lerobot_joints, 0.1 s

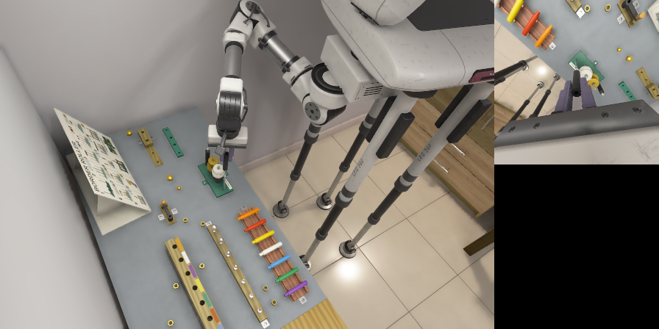R joints 66 108 -79 137 -70 83 -2, 555 36 198, 0 0 -100, 96 -29 0, 16. Torso joints 579. Base. Camera 761 652 1056, -25 -54 -81, -95 29 10
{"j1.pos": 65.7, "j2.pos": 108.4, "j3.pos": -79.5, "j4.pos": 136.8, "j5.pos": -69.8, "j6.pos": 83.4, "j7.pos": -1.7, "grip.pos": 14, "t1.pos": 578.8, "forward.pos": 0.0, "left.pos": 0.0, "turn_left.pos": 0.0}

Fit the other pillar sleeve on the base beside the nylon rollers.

{"j1.pos": 64.3, "j2.pos": 107.9, "j3.pos": -82.1, "j4.pos": 137.1, "j5.pos": -72.0, "j6.pos": 82.0, "j7.pos": -0.6, "grip.pos": 0, "t1.pos": 578.8, "forward.pos": 0.0, "left.pos": 0.0, "turn_left.pos": 0.0}
